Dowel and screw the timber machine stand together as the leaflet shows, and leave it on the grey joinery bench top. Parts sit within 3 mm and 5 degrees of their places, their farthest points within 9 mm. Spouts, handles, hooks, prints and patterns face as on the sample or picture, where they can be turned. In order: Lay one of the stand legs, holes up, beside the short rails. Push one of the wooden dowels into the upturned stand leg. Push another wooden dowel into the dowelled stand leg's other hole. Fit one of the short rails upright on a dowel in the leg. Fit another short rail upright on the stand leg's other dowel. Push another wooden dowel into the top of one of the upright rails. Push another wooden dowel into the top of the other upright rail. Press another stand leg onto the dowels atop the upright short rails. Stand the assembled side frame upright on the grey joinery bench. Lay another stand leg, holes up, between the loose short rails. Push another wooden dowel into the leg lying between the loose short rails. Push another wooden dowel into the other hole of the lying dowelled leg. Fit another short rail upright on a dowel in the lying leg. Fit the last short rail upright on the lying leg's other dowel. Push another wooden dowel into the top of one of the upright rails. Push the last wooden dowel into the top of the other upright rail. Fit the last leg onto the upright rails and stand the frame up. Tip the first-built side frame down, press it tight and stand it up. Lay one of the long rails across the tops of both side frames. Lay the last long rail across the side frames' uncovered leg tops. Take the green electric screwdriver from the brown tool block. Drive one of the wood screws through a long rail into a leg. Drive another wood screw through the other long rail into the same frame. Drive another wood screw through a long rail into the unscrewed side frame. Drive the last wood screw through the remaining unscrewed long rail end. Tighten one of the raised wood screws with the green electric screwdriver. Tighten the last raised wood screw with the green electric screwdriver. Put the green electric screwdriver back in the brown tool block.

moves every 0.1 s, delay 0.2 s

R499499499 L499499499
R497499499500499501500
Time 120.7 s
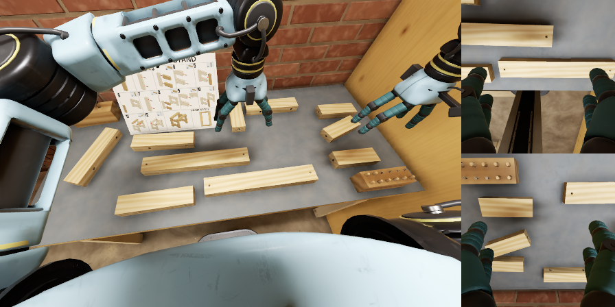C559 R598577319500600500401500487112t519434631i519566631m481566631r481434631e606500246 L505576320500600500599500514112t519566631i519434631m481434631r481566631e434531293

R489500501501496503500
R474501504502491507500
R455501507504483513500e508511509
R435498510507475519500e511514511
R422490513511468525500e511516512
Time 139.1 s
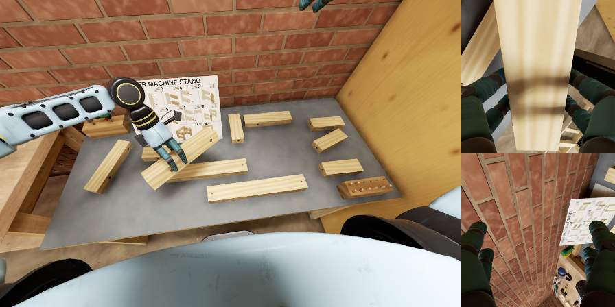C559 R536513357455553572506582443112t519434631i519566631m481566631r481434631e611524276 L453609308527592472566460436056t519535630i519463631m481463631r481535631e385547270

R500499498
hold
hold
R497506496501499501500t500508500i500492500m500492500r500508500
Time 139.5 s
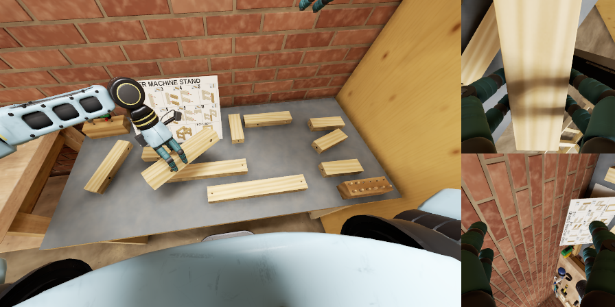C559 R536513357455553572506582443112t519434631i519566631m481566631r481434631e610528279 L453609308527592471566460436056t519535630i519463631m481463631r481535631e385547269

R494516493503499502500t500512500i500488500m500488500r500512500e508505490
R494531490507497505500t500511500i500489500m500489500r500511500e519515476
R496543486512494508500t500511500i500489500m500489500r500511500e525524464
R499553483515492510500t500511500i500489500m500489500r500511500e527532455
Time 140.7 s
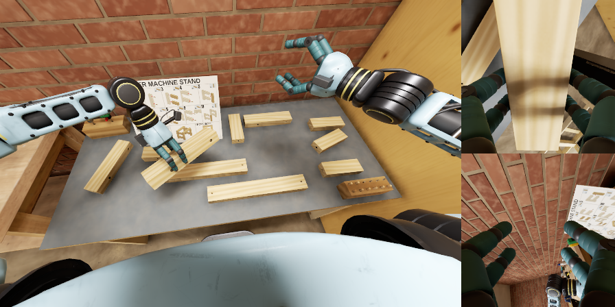C559 R534555344434511575493598479057t519463631i519537632m481537632r481463632e624552250 L453609309527592471566460436056t519535630i519463631m481463631r481535631e385547270

R469552471507495499500t500514498i500478496m500478496r500522496
R463549471504496497500t500496501i500504501m500504501r500496501
R460546471502496495500i500508501m500508501r500492501
R457542472500497493500
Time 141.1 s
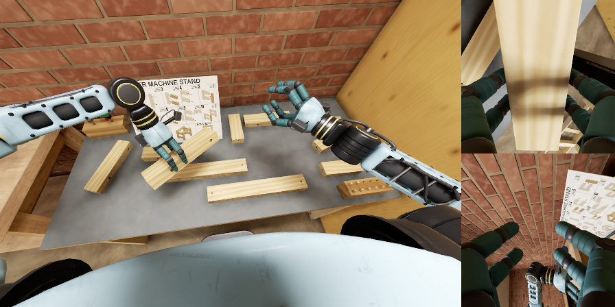C559 R525574334430501571491599490034t519474630i519524630m481524630r481476630e620571242 L453609309527592472566461436056t519535630i519463631m481463631r481535631e385547270

R455539473499498491500
R452536475496498490500
R450533475494499488500t500499500
R449529475492499486500
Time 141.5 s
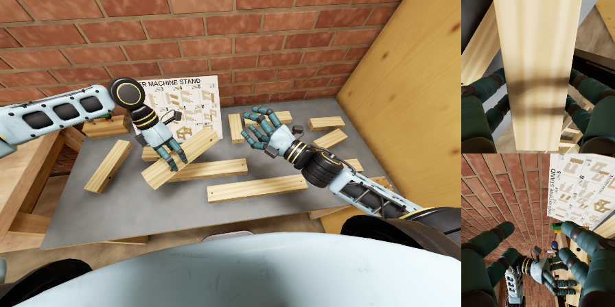C559 R508589324428506569499599490053t519466631i519535631m481535631r481466631e610588243 L453609309527592472566461436056t519535630i519463631m481463631r481535631e385547270

R448527475491499485500e462534528
R447525476490499485500
R447524478489499485500
R454520482490499486500
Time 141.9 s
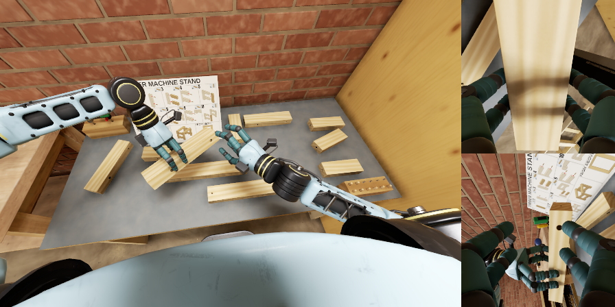C559 R489598316430523568513597481054t519465631i519535631m481535631r481465631e597600252 L453609309527592471566461436056t519535630i519463631m481463631r481535631e385547270

R463515487492499489500
R478509493495499493500
R490504496
hold
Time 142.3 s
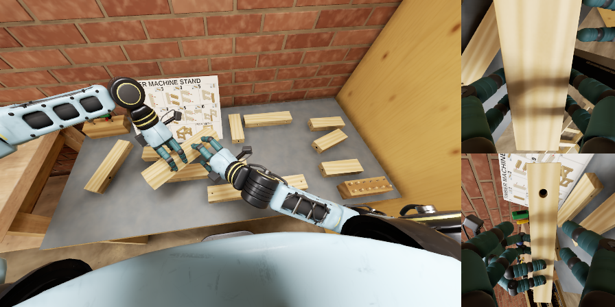C559 R475604312434538565526592472054t519465631i519535631m481535631r481465631e581609258 L453609309527592471566460436056t519535630i519463631m481463631r481535631e386547270

hold
hold
hold
hold
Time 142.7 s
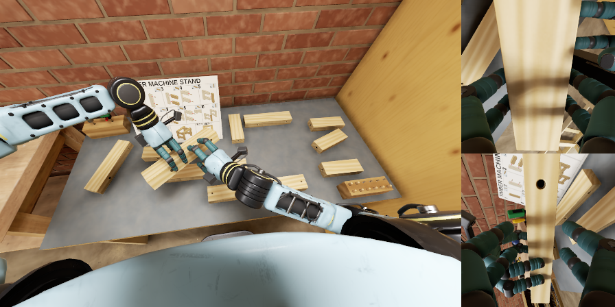C559 R474605311434540564527592471054t519465631i519535631m481535631r481465631e580609258 L453609309527592471566460436056t519535630i519463631m481463631r481535631e385547270

R502500500
R503500500
hold
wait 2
R498503503
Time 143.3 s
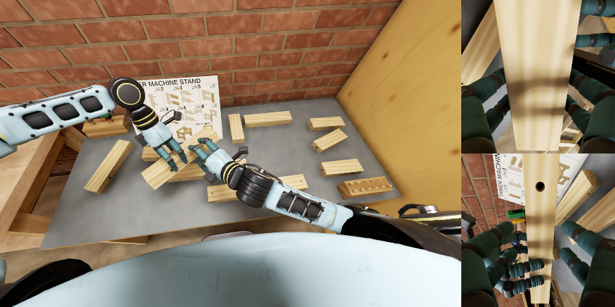C559 R475605312434540564527592471054t519465631i519535631m481535631r481465631e581609258 L453609309527592471566460436056t519535630i519463631m481463631r481535631e385547270

R494507507
R490509511
R488509512t500506500i500494500m500494500r500506500
R488508512t500512500i500488500m500488500r500512500
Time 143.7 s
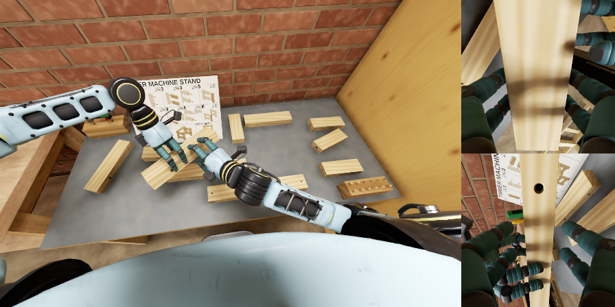C559 R473607314434540564527592471054t519465631i519535631m481535631r481465631e579609259 L453609309527592472566460436056t519535630i519463631m481463631r481535631e385547270

R489507510t500512500i500488500m500488500r500512500
R493504506t500506499i500491498m500491498r500509498e491502502
Rt500519493i500470488m500470488r500529488
Rt500531485i500455473m500455473r500545473
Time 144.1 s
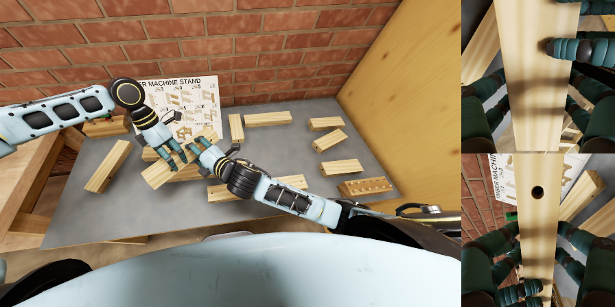C559 R469609318434540564527592471035t519475631i519526631m481526631r481475631e575610261 L453609309527592472566460436056t519535630i519463631m481463631r481535631e385547270

Rt500536480i500450464m500450464r500550464
Rt500536480i500449463m500449463r500550463
Lt500479496i500534491r500468491
Ri500449462m500449462r500550463
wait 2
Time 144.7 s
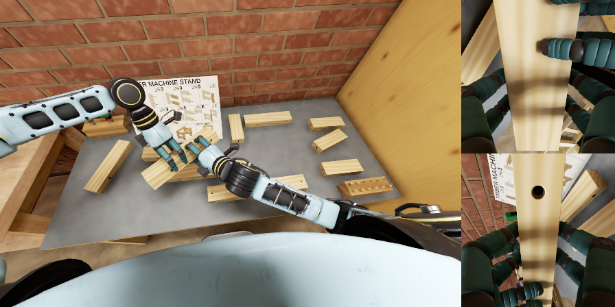C559 R469610318434540564528592471030t519477630i519524630m481524630r481477630e575610261 L453609309527592472566461436059t519536630i519461631m481461631r481537631e385547270

L501499499t500489498i500518497m500518497r500484497
Lt500500499i500501500m500501500r500501500
Lt500502500i500498500m500498500r500502500
Lt500504500i500496500m500496500r500504500
Lt500510501i500491500m500491500r500510500
Li500491500m500491500
Li500495500m500495500r500506500
Lt500502500i500499500m500499500
Li500501500m500501500
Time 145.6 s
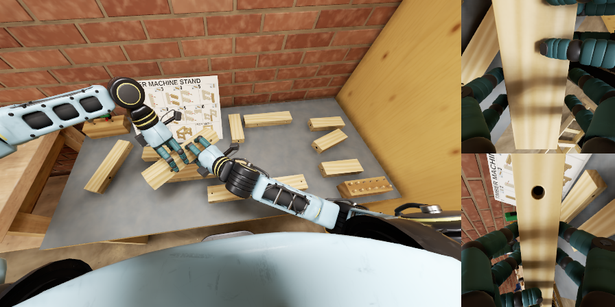C559 R469610318434540564528592471030t519477630i519524630m481524630r481477630e575610261 L453609309528592472565460436076t519545631i519453631m481453631r481545631e385548270

hold
Li500501500
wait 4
L501499498
hold
hold
L501499499
hold
Rt500534481i500449463m500450463r500549464
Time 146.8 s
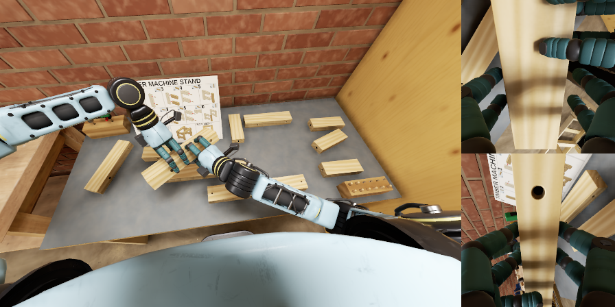C559 R469610318434540564528592471030t519477630i519524630m481524630r481477630e575610261 L453609308528592472565460436077t519546631i519453631m481453631r481546631e385548270

L501497500
L498488502
Rt500535481i500449462m500449462r500550463 L494478506
L492474510
R502500499 L492476516
R508510501 L490484528498499503500
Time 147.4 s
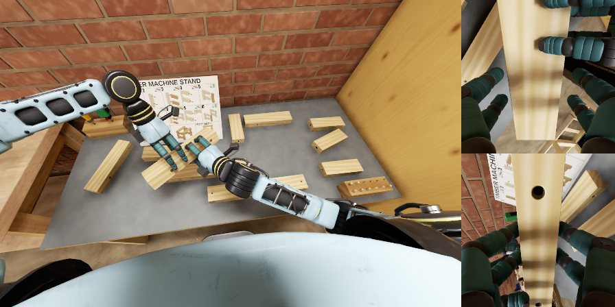C559 R469610318434540564528592471030t519477630i519524630m481524630r481477630e575610261 L451603311528592472565460436077t519546631i519453631m481453631r481546631e385546269

R516521504 L488493540496498505500t500504500i500497500m500497500r500504500
R526531508498501500500 L485505545496497506500
R533535512496503500500 L484515541497498505500i500497500m500497500r500504500
R536532513492507500500 L484526525
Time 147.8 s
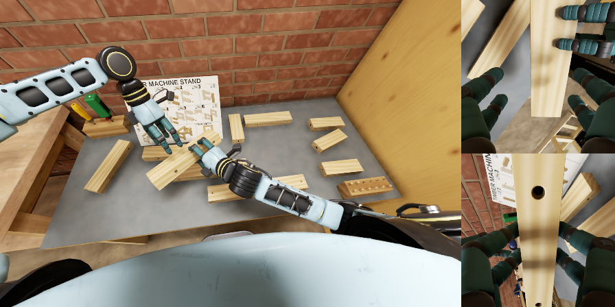C559 R473616320434540564528592471030t519477630i519524630m481524630r481477630e580609260 L447600323525592469568461438081t519549631i519452631m481452631r481548631e391545276

R536527513487510499500e515495493 L485533507501500501500
R535522513483513498500e510496497 L489538484503501498500
R535518514482514498500 L493538468505502496500
R537514515482515498500 L500529462504502495500
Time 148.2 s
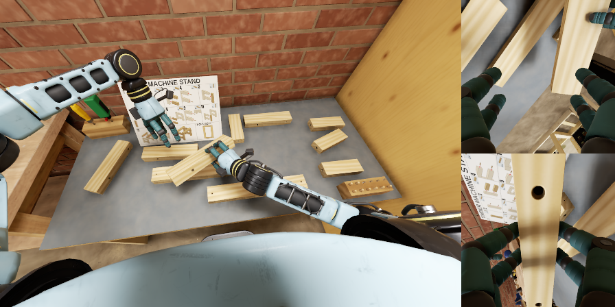C559 R485627324441550564525586456030t519477630i519524630m481524630r481477630e586606256 L442610328524592468569461439083t519550631i519450631m481451631r481550631e393549278

R539510517483516499500 L506517465503502496500e481503479
R540507517484517500500 L507506477e489499487
R541505518485517500500
R540501517485518500500
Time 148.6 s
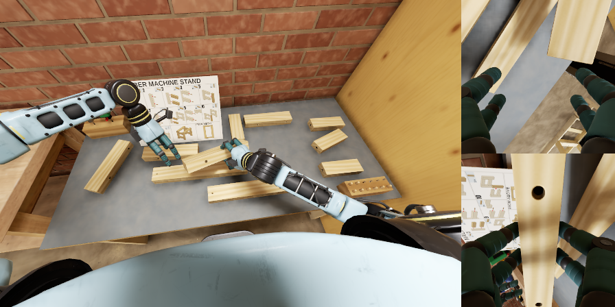C559 R497631330453563562518576437030t519477630i519524630m481524630r481477630e590605258 L442618317527592471566461436083t519550631i519450631m481451631r481550631e387552271

R540499517485518500500
R539496517486518500500e503497507
R539495516486518501500
R538494515487519501500
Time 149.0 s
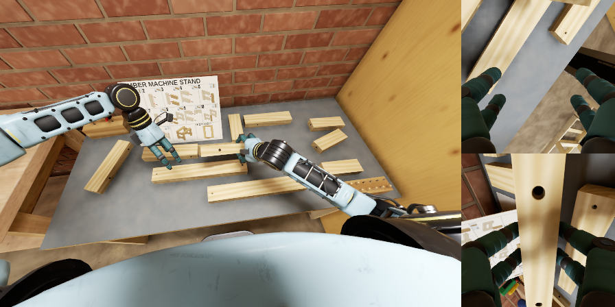C559 R511633336466574558503562422030t519477630i519524630m481524630r481477630e592602260 L443619316527592471566460436083t519550631i519450631m481451631r481550631e385551270

R538493514488520501500
R538492514489520501500
R538491514489520501500
R537491513489520502500e498498509
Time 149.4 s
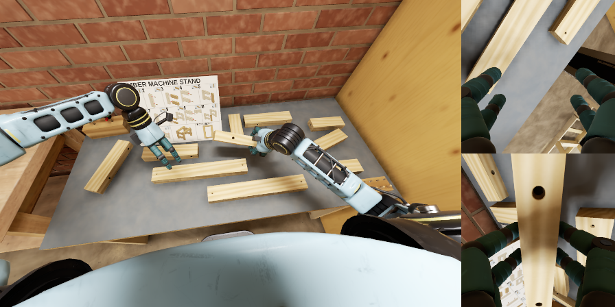C559 R527631342479583551481548414030t519477630i519524630m481524630r481477630e593600263 L443618316527592471566460436083t519550631i519450631m481451631r481550631e385551270

R537491512489521502500e496498510
R537492510489521502500t500534482r500549464e496498509
R537493510489521501500
R537494509490521501500
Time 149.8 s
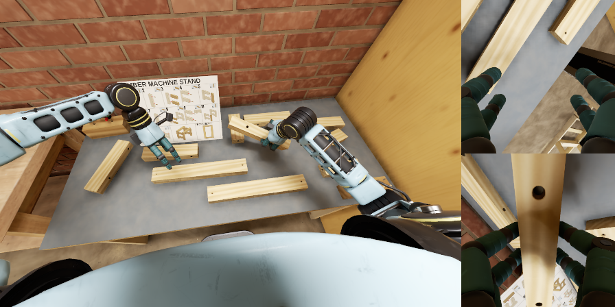C559 R538629346488589544461537415030t519477630i519524630m481524630r481477630e593600265 L443618316527592471566460436083t519550631i519450631m481451631r481550631e385551269

R537495508491521502500
R537497506492521502500
R537499505491521502500
R536503503491521502500
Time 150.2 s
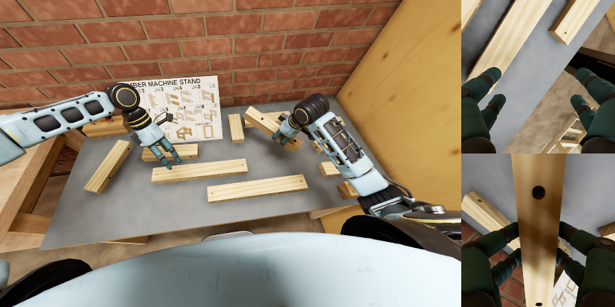C559 R553628349497594533438524426030t519477630i519524630m481524630r481477630e593598268 L443618316527592471566460436083t519550631i519450631m481451631r481550631e385551269

R535506502491521502500
R533510500492521502500
R531514498492521502500e496502501
R529519496492521502500
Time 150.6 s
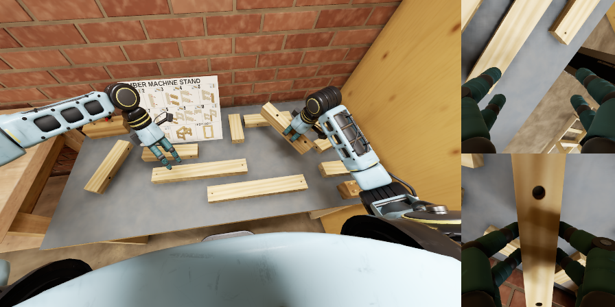C559 R566630350501597522420514442030t519477630i519524630m481524630r481477630e594597270 L443618316527592471566460436083t519550631i519450631m481451631r481550631e385551269

R525523495492522503500
R521526494493522503500
R518527494493522503500
R514529494493521503500
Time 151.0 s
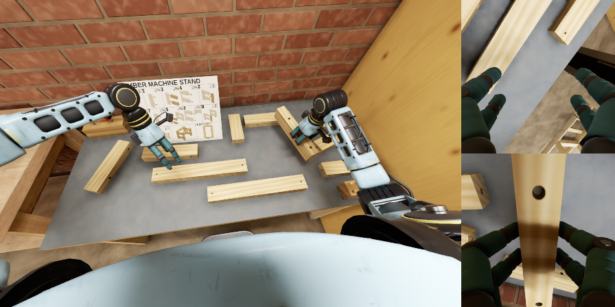C559 R575638349502599512407506464030t519477630i519524630m481524630r481477630e592598269 L443618316527592471566460436083t519550631i519450631m481451631r481550631e385551269

R511530495493520503500
R507530496494518502500
R504527497495514501500
R502517497
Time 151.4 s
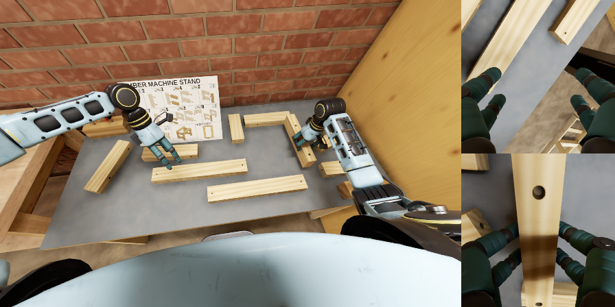C559 R579648348500600503401501485030t519477630i519524630m481524630r481477630e590600270 L443618316527592471566460436083t519550631i519450631m481451631r481550631e385551269

R500507498500504500500
R500500498501501500500
hold
R500498499
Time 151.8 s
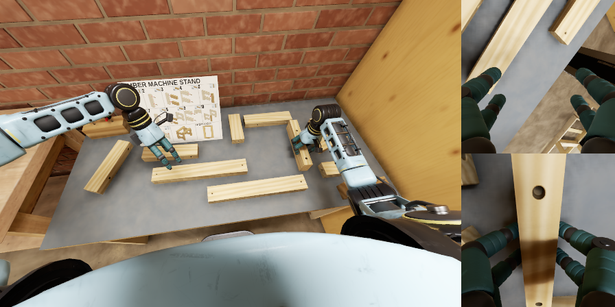C559 R580654347500600499400500495030t519477630i519524630m481524630r481477630e587600271 L443618316527592471566460436083t519550631i519450631m481451631r481550631e385551269

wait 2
R499497500 L499500499
hold
R498497499
R499497499 L499500499
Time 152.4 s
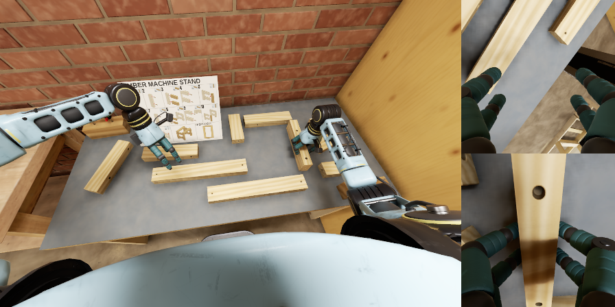C559 R580654347500600500400500495030t519477630i519524630m481524630r481477630e587600271 L443618316527592471566460436083t519550631i519450631m481451631r481550631e385551269

hold
R500498499
hold
R500500499
R500504499502500501500
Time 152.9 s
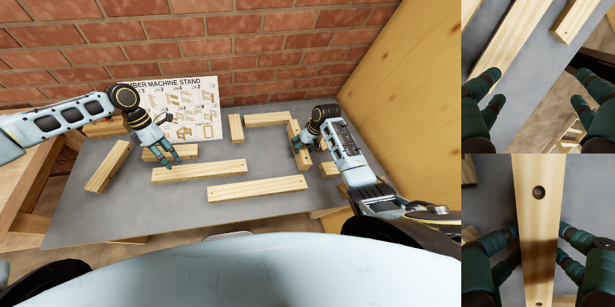C559 R580654347500600500400500495030t519477630i519524630m481524630r481477630e587600271 L442619316527592471566460436083t519550631i519450631m481451631r481550631e385552269

R500507499
R500509498
R500507498501500500500t500518493i500469486m500469486r500530486
Rt500501500i500501500m500501500r500501500
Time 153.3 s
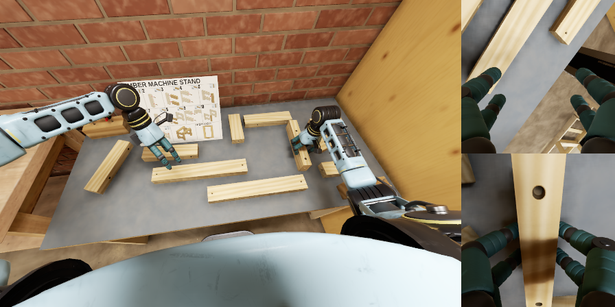C559 R580657347499600501400499495030t519477630i519524630m481524630r481477630e587601270 L442619316527592471566460436083t519550631i519450631m481451631r481550631e385552269

R499500499t500498500i500502500m500502500r500498500
Rt500496500i500504500m500504500r500496500
Rt500491500i500508500m500508500r500490500
R500500499t500489501i500509500m500509500r500489500
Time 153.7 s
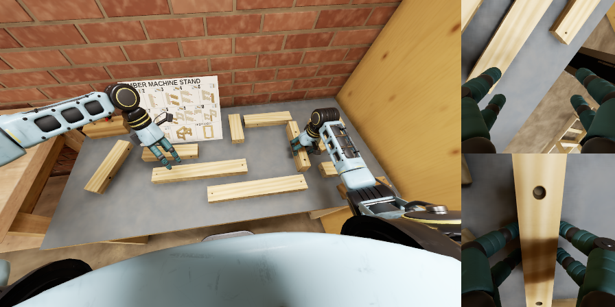C559 R580658347499600501400499495037t519474630i519527631m481527631r481474631e587601270 L442619316527592471566460436083t519550631i519450631m481451631r481550631e385552270

Rt500493501i500506500m500506500r500492500
Rr500497500
hold
hold
